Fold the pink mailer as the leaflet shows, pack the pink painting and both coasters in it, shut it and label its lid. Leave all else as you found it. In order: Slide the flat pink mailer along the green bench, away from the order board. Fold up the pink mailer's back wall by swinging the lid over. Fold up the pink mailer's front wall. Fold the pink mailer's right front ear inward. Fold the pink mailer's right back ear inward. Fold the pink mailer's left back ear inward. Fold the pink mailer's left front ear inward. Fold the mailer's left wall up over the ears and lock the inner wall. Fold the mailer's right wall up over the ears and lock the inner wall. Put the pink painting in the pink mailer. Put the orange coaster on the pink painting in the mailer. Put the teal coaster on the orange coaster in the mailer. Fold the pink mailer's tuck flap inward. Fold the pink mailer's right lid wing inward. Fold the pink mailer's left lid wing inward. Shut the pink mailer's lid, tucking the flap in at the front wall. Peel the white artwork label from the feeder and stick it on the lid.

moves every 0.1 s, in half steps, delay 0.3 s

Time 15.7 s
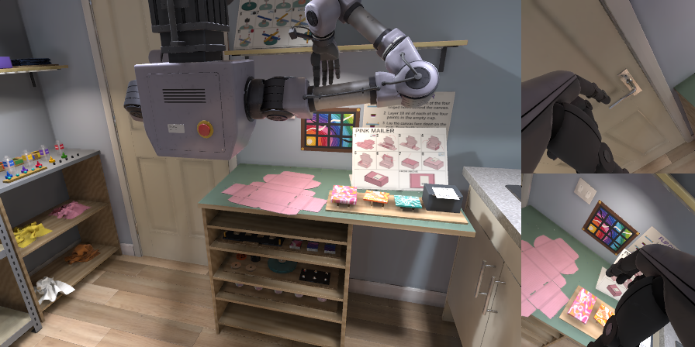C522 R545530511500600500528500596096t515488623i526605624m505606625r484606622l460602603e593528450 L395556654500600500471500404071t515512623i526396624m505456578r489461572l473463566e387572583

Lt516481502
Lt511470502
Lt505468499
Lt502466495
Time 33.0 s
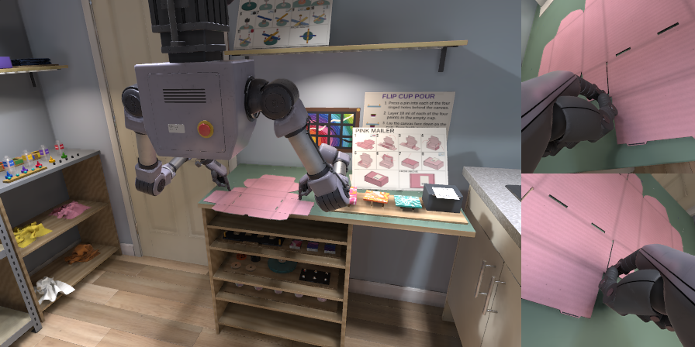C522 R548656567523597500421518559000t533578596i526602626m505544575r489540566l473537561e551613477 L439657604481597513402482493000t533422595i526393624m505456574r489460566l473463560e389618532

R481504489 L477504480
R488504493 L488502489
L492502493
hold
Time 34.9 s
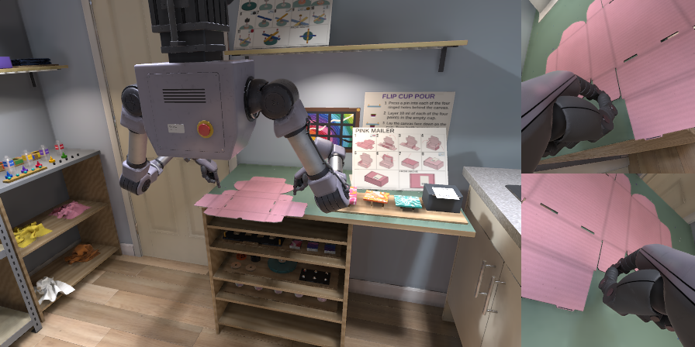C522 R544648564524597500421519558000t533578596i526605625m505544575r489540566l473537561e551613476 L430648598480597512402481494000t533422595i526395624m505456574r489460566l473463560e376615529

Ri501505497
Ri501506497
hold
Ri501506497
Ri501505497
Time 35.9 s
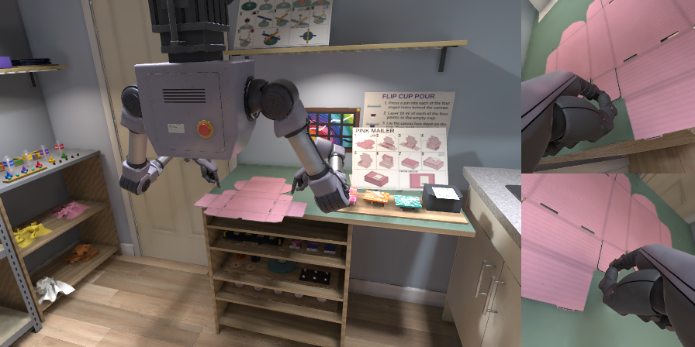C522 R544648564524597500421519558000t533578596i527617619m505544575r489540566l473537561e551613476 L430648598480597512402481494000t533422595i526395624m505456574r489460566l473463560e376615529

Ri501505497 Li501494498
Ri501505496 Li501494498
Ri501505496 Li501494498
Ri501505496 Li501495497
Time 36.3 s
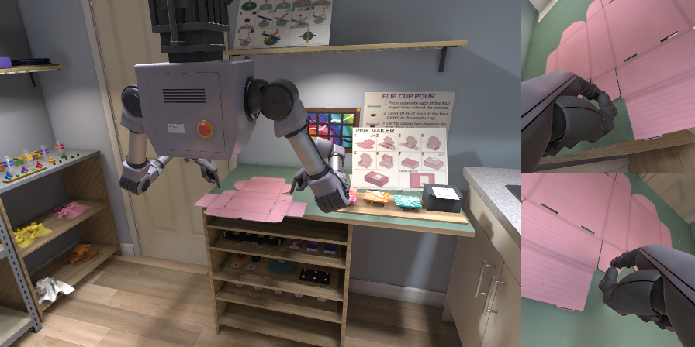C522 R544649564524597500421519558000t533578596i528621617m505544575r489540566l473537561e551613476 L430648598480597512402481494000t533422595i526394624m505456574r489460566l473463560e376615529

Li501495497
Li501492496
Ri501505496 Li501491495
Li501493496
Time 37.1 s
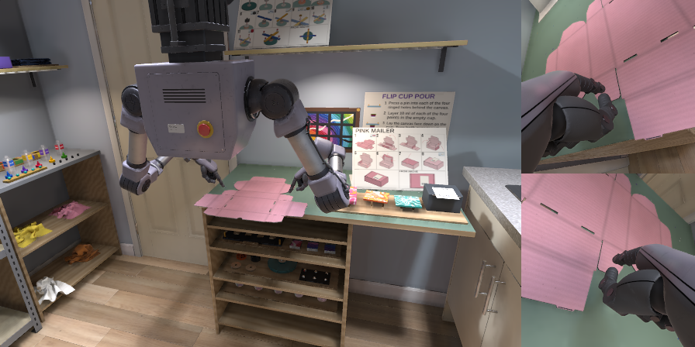C522 R544649564524597500421519558000t533578596i528627613m505544575r489540566l473537561e551613476 L430648598480597512402481494000t533422595i528377616m505456574r489460566l473463560e376615529

R489502492500508500500i501505496 L497502505502500496500i501495496
R466504475498522504500i501505496 L493508517501502489500i501495495
R447508460499530506500i501504496 L488514523501504485500i501495496
R443508458499534506500i501504496 L487514527502504483500i501495495
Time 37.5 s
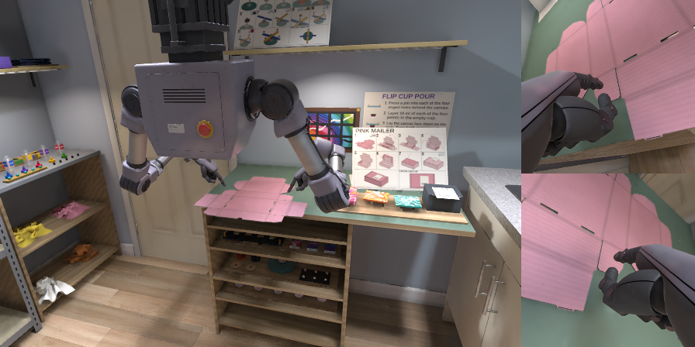C522 R544649564524597500421519558000t533578596i529631610m505544575r489540566l473537561e551613476 L430648598480597512402481494000t533422595i529371611m505456574r489460566l473463560e376615529

R444508456498534508500i501504495 L488514526502502483500i501494494
R444508456498534508500i501504495 L490512527502502483500i501495495
R444508456498534508500i501505494 L490514527502504483500i501494494
R443508458498534508500 L487514527502504483500
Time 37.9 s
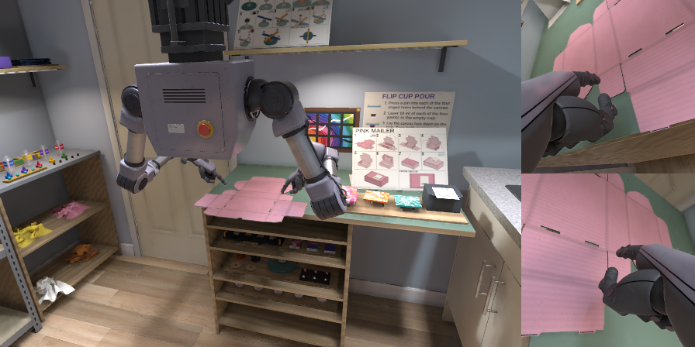C522 R534650557520598494434518573000t533578596i529637604m505544575r489540566l473537561e546615467 L428651603490599514401490496000t533422595i529364605m505456574r489460566l473463560e372613531

R446508457499534506500 L488514526501504482500i501496495
R445508454499534506500 L488514526501504482500
R450510459499532506500 L488516526502502483500
R458518468499526506500 L490514527502502483500
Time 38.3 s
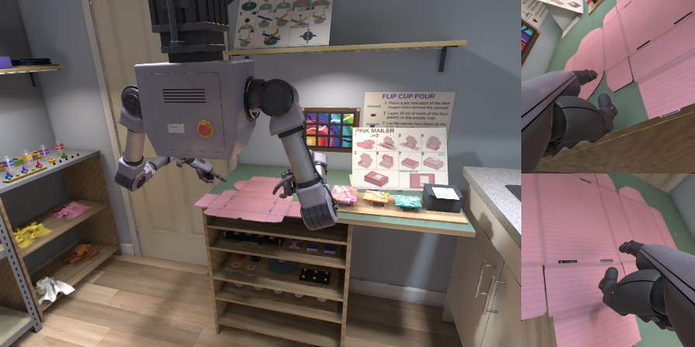C522 R522652548512599489453515587000t533578596i530643598m505544575r489540566l473537561e536617456 L426654609503599515400503499000t533422595i530358599m505456574r489460566l473463560e370611533

R473530478500518504500 L490514527502504483500
R486542488 L490514527502504483500
R496542498503500499500 L491514525501502485500
R500534500505500498500 L495516527500502487500
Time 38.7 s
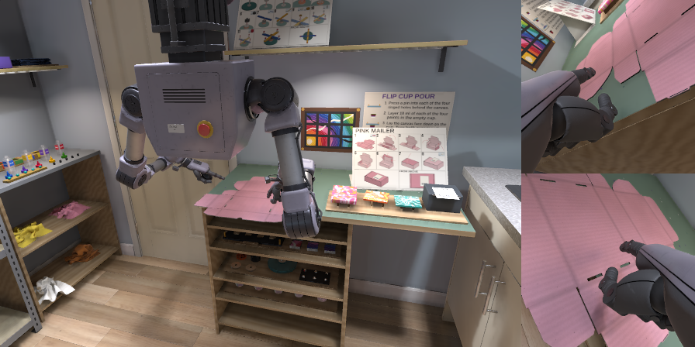C522 R511654539505599486474514595000t533578596i530643597m505544575r489540566l473537561e522616444 L424657614516597515401516501001t533422595i531355595m505456574r489460566l473463560e371611536

R500524500514500496500 L499516531501502489500
R501518498522500494500 L510514535501502494500
R501516498528500490500i500498502 L517516536
R501514498531500489500i500497503 L522516539
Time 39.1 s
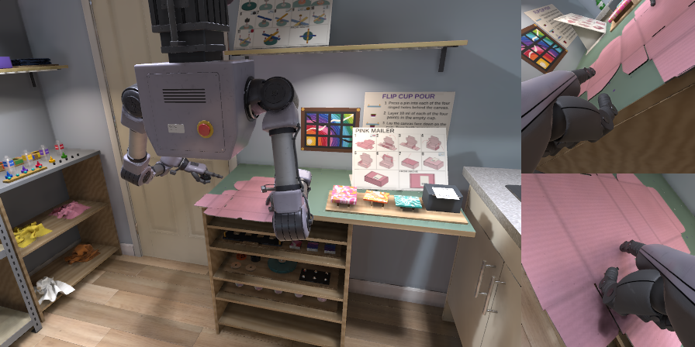C522 R509662538504599488478512597000t533578596i530644597m505544575r489540566l473537561e516615440 L423660620528595515404528504001t533422595i531354595m505456574r489460566l473463560e374610541

R499512497533500490500t500498499 L522514539
R498512499534498489500t500495502i500500501 L522514539
R500510500528500490500t500491505i500501499 L518512530
R501506498t500491505
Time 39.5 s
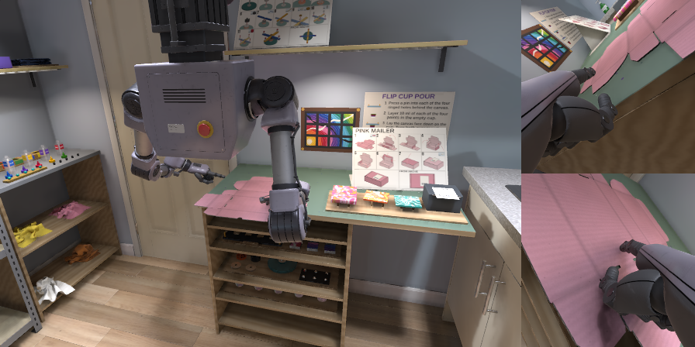C522 R510665538509599508478495597000t533579594i530642598m505544575r489540566l473537561e513611432 L426663628532594515405531505001t533422595i531354595m505456574r489460566l473463560e381607550

Ri500502497 L501500503
Rt500498499i501504495 L500500500
Rt500503496
R499504502505498498500t500503497i501504495
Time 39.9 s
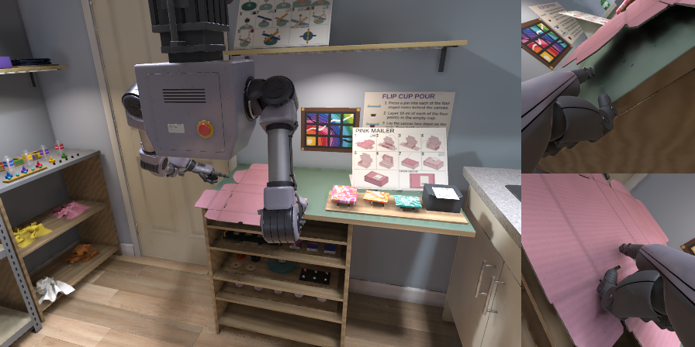C522 R510667539515596525477478595004t533573596i530642599m505544575r489540566l473537561e509607426 L430665634531594515405531505001t533422595i531354594m505456574r489460566l473463560e386604557

R497504505514498496500t500502498
R498506504515500494500t500500499i500500499
Ri500499501
Rt500500499i500497503
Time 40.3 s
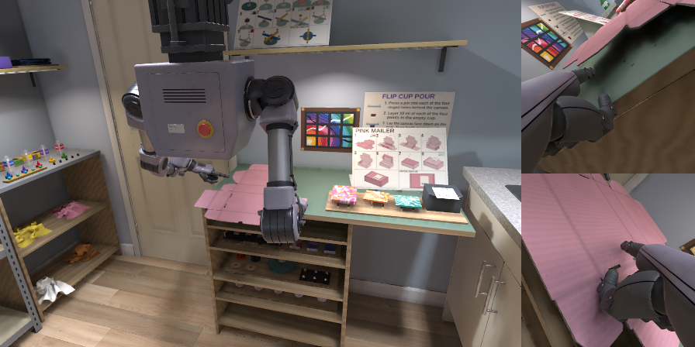C522 R510667539515595527477477594006t533574593i531646594m505544575r489540566l473537561e508607426 L430665634531594516405531505001t533422595i531354594m505456574r489460566l473463560e386604557

Ri500497503
R500500500t499500499
hold
R500500500502500501500t499500500
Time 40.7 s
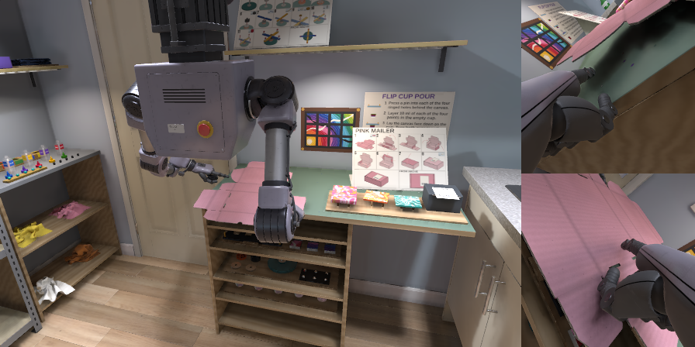C522 R510668540517593533476472593005t533575591i531645594m505544575r489540566l473537561e505607425 L430665634531594516405531505001t533422595i531354594m505456574r489460566l473463560e386604557

R502502501
Rt501500500
R502500501501500498500
Rt502500500
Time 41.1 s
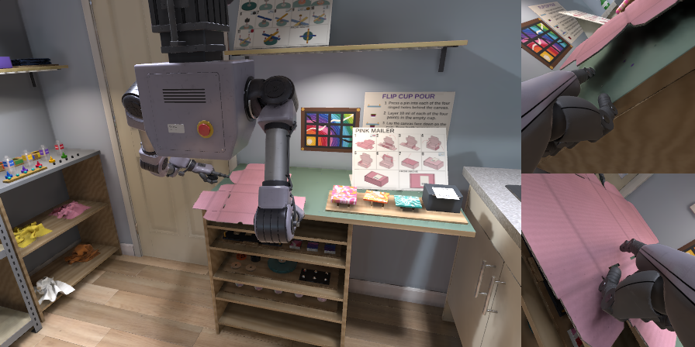C522 R510667539517593534476471593003t532575590i530643597m505544575r489540566l473537561e504606425 L430665634531594516405531505001t533422595i531354594m505456574r489460566l473463560e386604557

hold
hold
Rt499499501
R496502503503498499500
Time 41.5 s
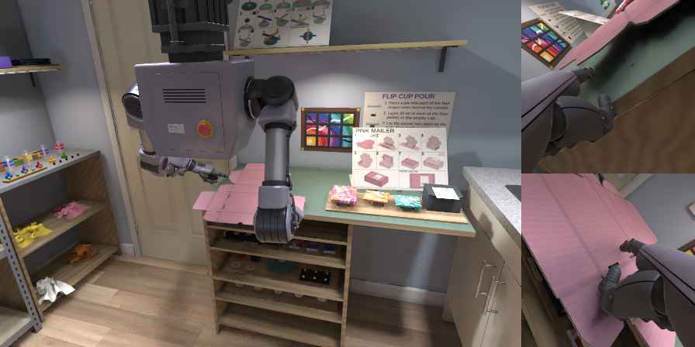C522 R510667540517592534476471592003t533575589i530643597m505544575r489540566l473537561e504606425 L430665634531594516405531505001t533422595i531354594m505456574r489460566l473463560e386604557

R494502506507494499500t497500501
R495504509511492497500
R498506508512492495500
R501506507509496496500t500499501
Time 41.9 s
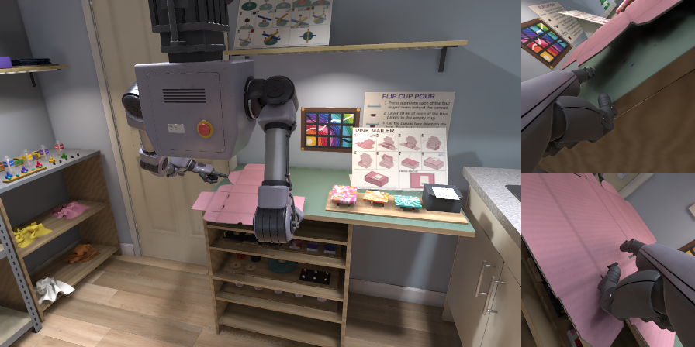C522 R510667540517592535475470592003t533575589i530643597m505544575r489540566l473537561e503606425 L430665634531594516405531505001t533422595i531354594m505456574r489460566l473463560e386604557

R501504503504498497500t502499501
R501502503t504499500
Rt505499500
Rt504500500
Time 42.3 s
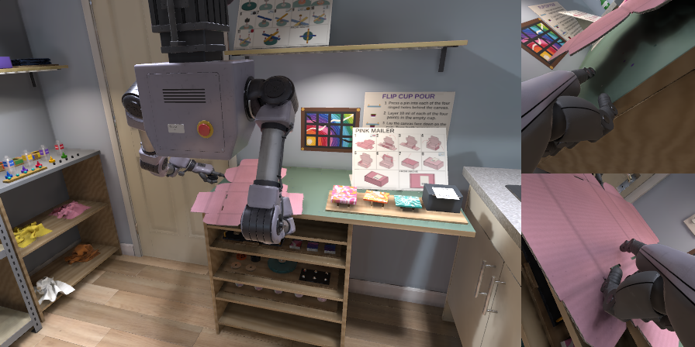C522 R509668541517589542470464588002t531576589i530643597m505544575r489540566l473537561e496607427 L430665634531594516405531505001t533422595i531354594m505456574r489460566l473463560e386604557

R500500500t501500500
Rt498500501
Rt496500501
hold
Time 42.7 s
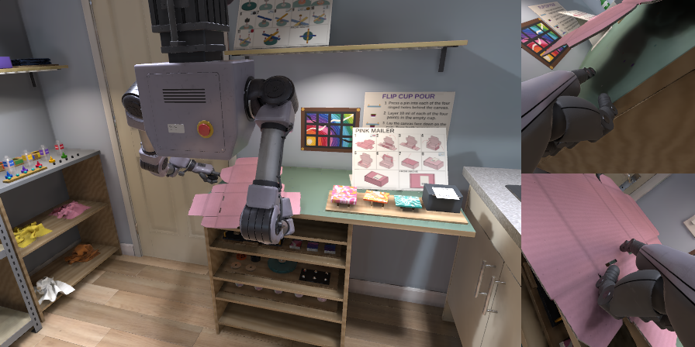C522 R509668542517589543469464588003t536575589i530643597m505544575r489540566l473537561e496607428 L430665634531594516405531505001t533422595i531354594m505456574r489460566l473463560e386604557

Rt498500501 L522500485
L552500462
Ri500499502 L571502450500498500500
Ri500497505 L573500449
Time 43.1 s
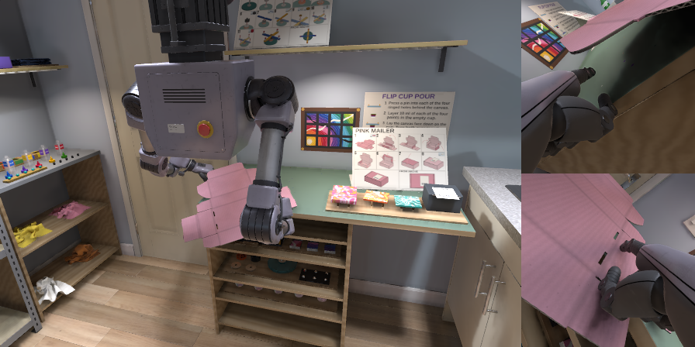C522 R509668542517589543469464588003t532576590i530643597m505544575r489540566l473537561e496607427 L430665634531594516405531505001t533422595i531354594m505456574r489460566l473463560e386604557

R495496504495498502500 L554500463
R494494503486496504500 L525500484
R495496504479496505500i500501498
R496498503474496506500i501504495
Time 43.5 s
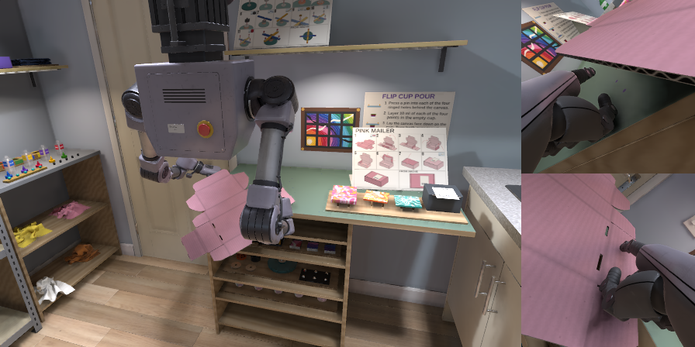C522 R509668542517589543469464588003t532576590i530643598m505544575r489540566l473537561e496607427 L442665625530594516405530504001t533422595i531354594m505456574r489460566l473463560e389611547

R497498501467496507500
R496494503462496507500i501504495
R498494504460494506500i501504495
R500496504460492503500i501503495
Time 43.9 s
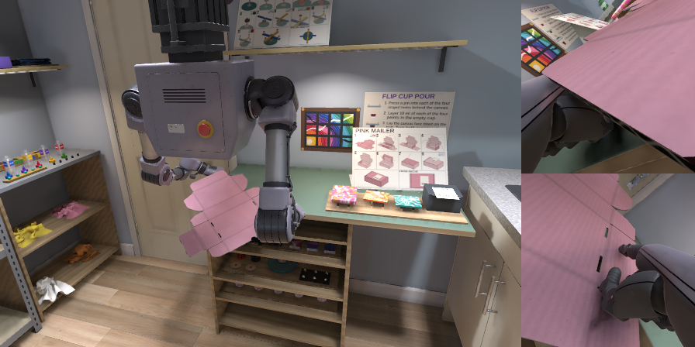C522 R508667542513594532467474591002t532576590i530642599m505544575r489540566l473537561e506609428 L446665623531594516405531504001t533422595i531354594m505456574r489460566l473463560e390612545

R506496506461490501500i501503495
R509498505462488500500i501503495
R513502505459486496500i501503495
R511504504464490494500i500501499
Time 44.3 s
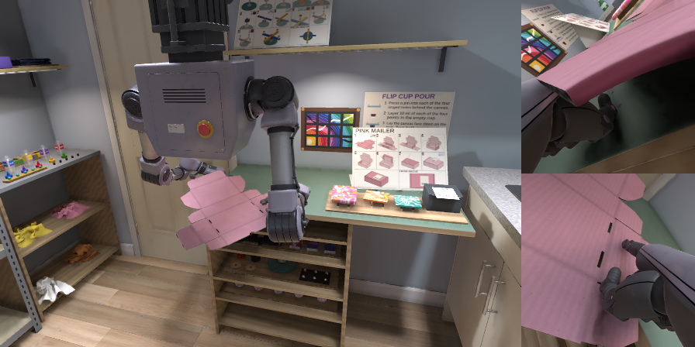C522 R507666542509599507464497593005t532576590i531648591m505544575r489540566l473537561e513614437 L446665623531594516405531504001t533422595i531354594m505456574r489460566l473463560e390612545

Ri500496507
R501510498487498495500i499493512
hold
Ri499493512
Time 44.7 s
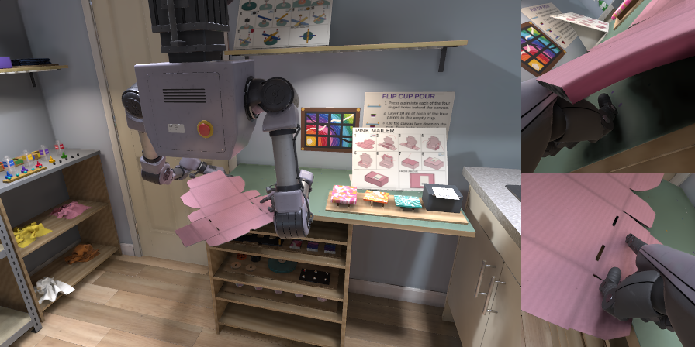C522 R510664542508599486456516588008t532576590i532654581m505544575r489540566l473537561e518618449 L445665623530594514405530504001t533422595i531354594m505456574r489460566l473463560e390612546

Ri499492512 L504500502
L503498511
Ri499492512 L503498520
Ri499492512 L500496525
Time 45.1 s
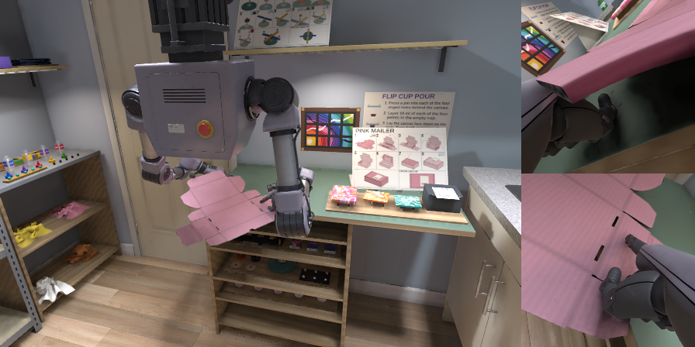C522 R510663542507599485455517588007t532576590i532652583m505544575r489540566l473537561e518619450 L445666623530594514405530504001t533422595i531354594m505456574r489460566l473463560e390612546

L497496526
Ri499492512 L498498529
L499498531
L500494534
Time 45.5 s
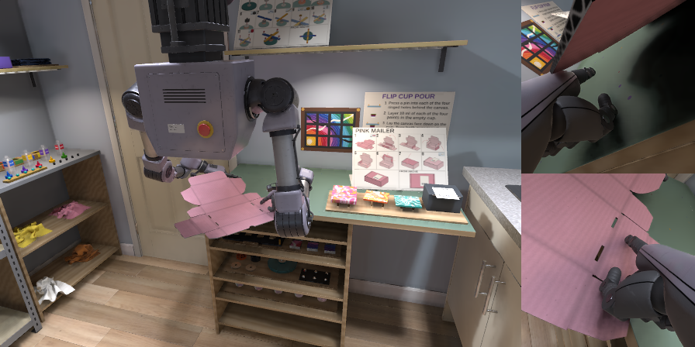C522 R510664542508598484456518588007t532576590i531651585m505544575r489540566l473537561e518619450 L446665627530594515405530504001t533422595i531354594m505456574r489460566l473463560e392611549

L497484530
L495466522
L492448514
L493434510
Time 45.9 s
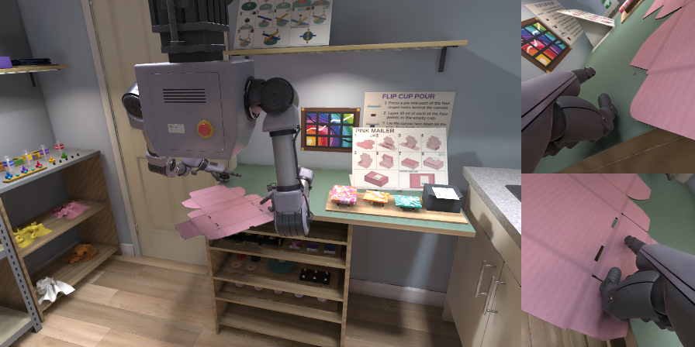C522 R510664542508598484456518588007t532576590i531651585m505544575r489540566l473537561e518619450 L446664634531594516405531504001t533422595i531354594m505456574r489460566l473463560e394607556

L486434497497500501500
L472444476495498504500
L460460453491496509500
Ri499492512 L449478436486494513500
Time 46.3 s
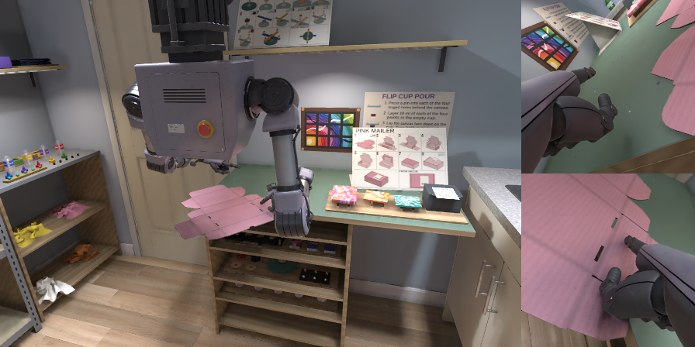C522 R510664542508598484456518588007t532576590i531651586m505544575r489540566l473537561e518619450 L444652637531594516405530504001t533422595i531354594m505456574r489460566l473463560e392605558

L441484425485494515500
L439486419485494515500
L439486419485494515500
L440488422484494516500
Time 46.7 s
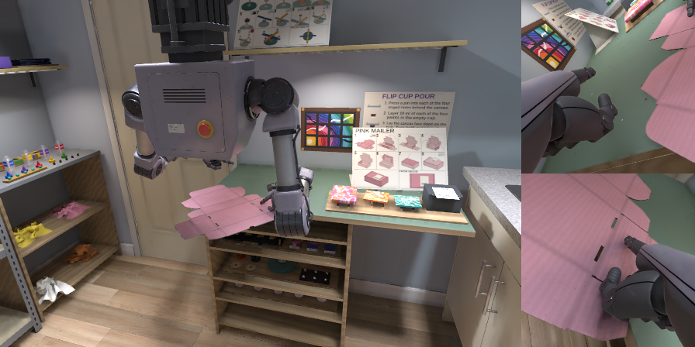C522 R510663542508598484455518588007t532576590i531651586m505544575r489540566l473537561e518619450 L434645626523597510403523498001t533422595i531354594m505456574r489460566l473463560e382607550

Ri499492512 L440488422482494515500
L438488418482494515500
L437490420484494516500
L437492423485494515500
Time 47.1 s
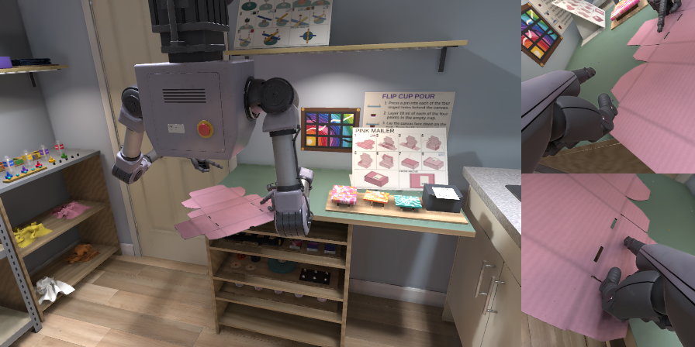C522 R510663542508598484456518588006t532576590i531650587m505544575r489540566l473537561e518619450 L421642609511599501401511492001t533422595i531354594m505456574r489460566l473463560e366607539

L435496426483494514500
L435504428482494515500
L433510431483494518500
L429516434483494518500
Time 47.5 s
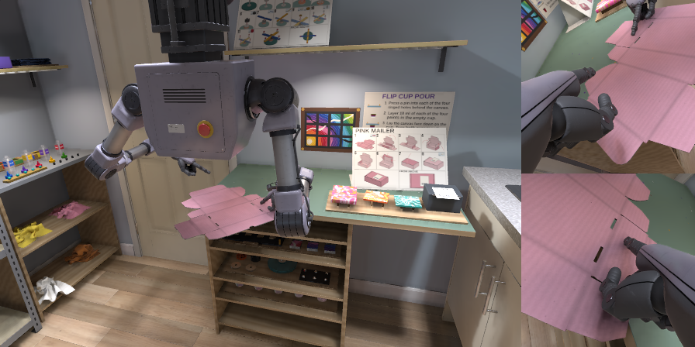C522 R510663542508598484455518588006t532576590i531650587m505544575r489540566l473537561e518619450 L407639591500599490401498486001t533422595i531354594m505456574r489460566l473463560e347598529

L426522435481494517500
L426526435481492517500
L434526441484492516500
L441532450487494516500
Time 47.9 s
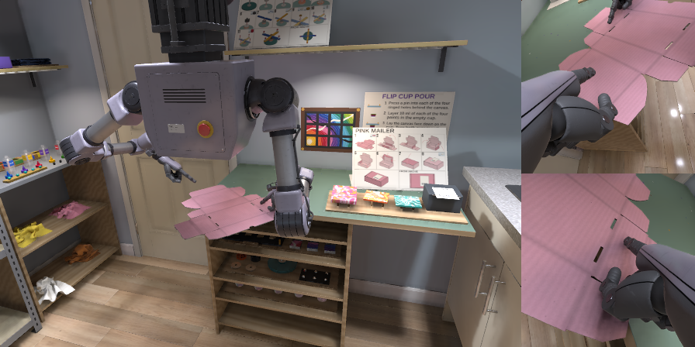C522 R510663542508598484455518588006t532576590i531650587m505544575r489540566l473537561e518619450 L392642576487597477403483483001t533422595i531354594m505456574r489460566l473463560e332581522

L457540465490496510500
L479550484
L496546495
L503524499
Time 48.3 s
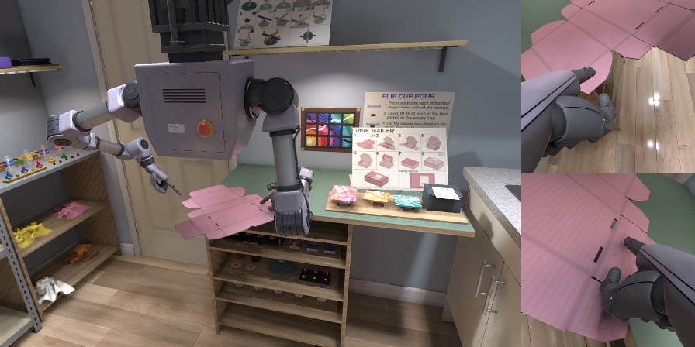C522 R510663542508598484456517588006t532576590i531650587m505544575r489540566l473537561e518619450 L378648564478591466407470481001t533422595i531354594m505456574r489460566l473463560e323562522

hold
L498500499
hold
L503508499
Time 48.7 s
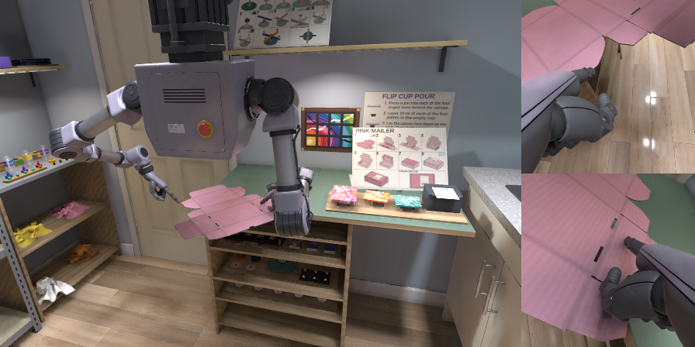C522 R510663542508598484456518588006t532576590i531650587m505544575r489540566l473537561e518619450 L376655563477591465407469480001t533422595i531354594m505456574r489460566l473463560e326573517

L506524501
L511536501
L514536503
L515530506
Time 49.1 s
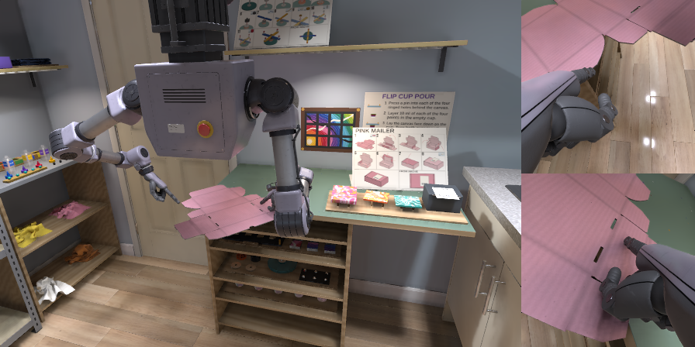C522 R510663542508598484456518588006t532576590i531650587m505544575r489540566l473537561e518619450 L377657563477591465407469480001t533422595i531354594m505456574r489460566l473463560e327574516

L516524509
L518514510
L521506511
L519502515502500501500
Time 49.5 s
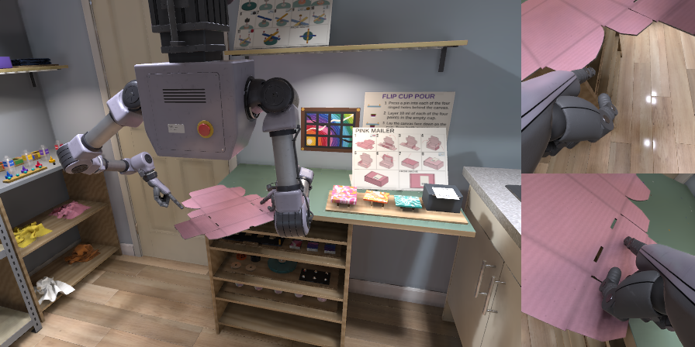C522 R510663542508598484456518588006t532576590i531650587m505544575r489540566l473537561e518619450 L380664564477591465407469480001t533422595i531354594m505456574r489460566l473463560e333585514

R504512493 L514498521504502500500i500498496
L512492529504504500500i501497495
R507514492 L511490538506504501500
R509514491 L513488543508504502500
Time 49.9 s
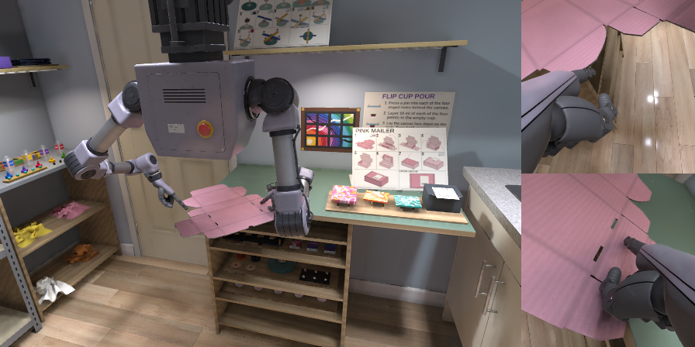C522 R510663542508598484456518588006t532576590i531650587m505544575r489540566l473537561e518619450 L384665567477591466407469480001t533422595i531355595m505456574r489460566l473463560e338591514

R509512491 L515486547510506503500
R509512491 L518486551511506501500
R510512490 L519486553511506501500
R510514490 L521486553512508502500
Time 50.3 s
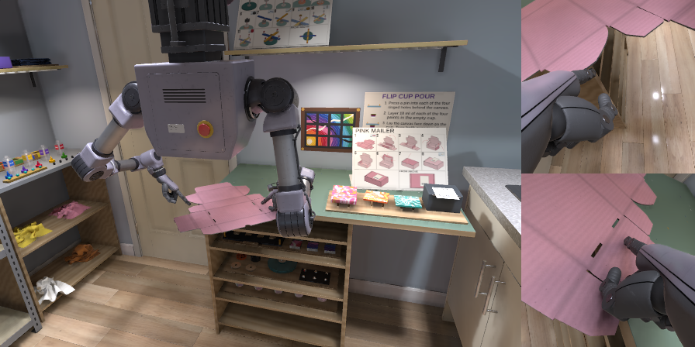C522 R511663542508598484456518588006t532576590i531651587m505544575r489540566l473537561e519619450 L386663576475592471407469482001t533422595i530355595m505456574r489460566l473463560e341595518

R510514490 L524486552512508502500
R510512490 L527486551511506501500
R510512490 L529484552511506501500
R510512490 L530486553512506502500
